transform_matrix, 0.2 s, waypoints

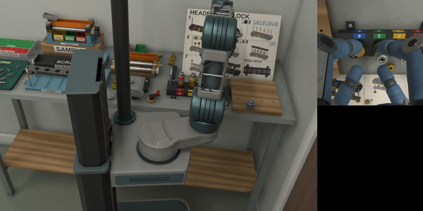R 297 319 151, 1 0 -100, -57 82 0, 40, tips 0 -29 158, 29 0 158, 0 29 158, -29 0 157. Base. Camera -25 -837 963, 7 75 -65, 100 -7 3
matrix: -0.821 -0.571 0.006 0.297 -0.571 0.821 0.004 0.319 -0.007 0.000 -1.000 0.151; gripper: 0.040; thumb: 0.000 -0.029 0.158; index: 0.029 0.000 0.158; middle: 0.000 0.029 0.158; ring: -0.029 0.000 0.157
base: 0.000 0.000 0.000

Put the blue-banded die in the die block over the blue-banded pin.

matrix: -0.821 -0.571 0.005 0.327 -0.571 0.821 0.001 0.280 -0.005 -0.002 -1.000 0.144; gripper: 0.039; index: 0.028 0.000 0.158
